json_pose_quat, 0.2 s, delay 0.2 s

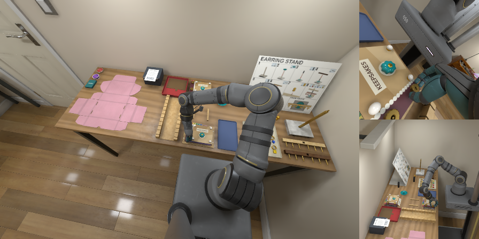R 294 168 41, 0 0 -100, -98 -19 0, 23, tips 13 22 105, 18 58 105, 4 57 105. Base. Head 9 60. Camera 6 170 709, 50 8 -86, 16 -99 0
{"arm": {"position": [0.294, 0.168, 0.041], "rotation": [0.001, 0.772, -0.636, 0.000], "gripper": 0.023, "thumb": [0.013, 0.022, 0.105], "index": [0.018, 0.058, 0.105], "middle": [0.004, 0.057, 0.105]}, "base": [0.000, 0.000, 0.000], "head": [0.165, 1.042]}

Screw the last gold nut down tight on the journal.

{"arm": {"rotation": [0.001, 0.771, -0.636, 0.000], "gripper": 0.015, "index": [0.018, 0.052, 0.105], "middle": [0.004, 0.050, 0.105]}}
